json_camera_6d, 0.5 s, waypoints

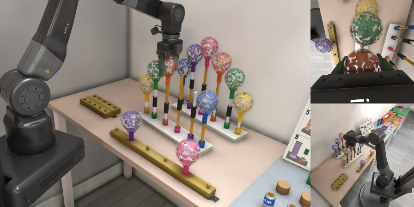R 53 -134 1179, -4 90 44, 63 -32 71, 81. Base. Camera 661, 4 -90 -43
{"arm": {"position": [0.053, -0.134, 1.179], "rotation": [-0.777, -0.306, 0.551, 0.628, -0.316, 0.711], "gripper": 0.081}, "base": [0.000, 0.000, 0.000]}

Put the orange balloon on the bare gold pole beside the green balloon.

{"arm": {"position": [0.053, -0.130, 1.181], "rotation": [-0.777, -0.308, 0.549, 0.628, -0.314, 0.712], "gripper": 0.100}, "base": [0.000, 0.000, 0.000]}
